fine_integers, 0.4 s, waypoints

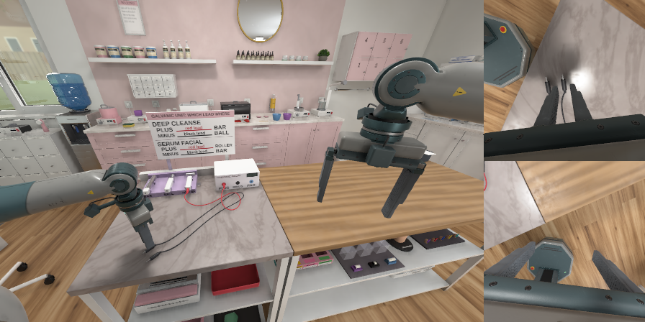R 512 -100 279, 0 0 -100, 0 -100 0, 128. L 357 472 45, 0 0 -100, 36 93 0, 26. Base. Camera 139 36 548, 82 33 -46, 37 -93 0
51210,-10041,27858,31396,-5,-35,12800,35702,47179,4509,5675,30893,32,2569,0,0,0

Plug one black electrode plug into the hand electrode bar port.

51210,-10052,27858,31403,-6,-18,12800,35587,47203,1506,5678,30890,9,2518,-7,-2,1
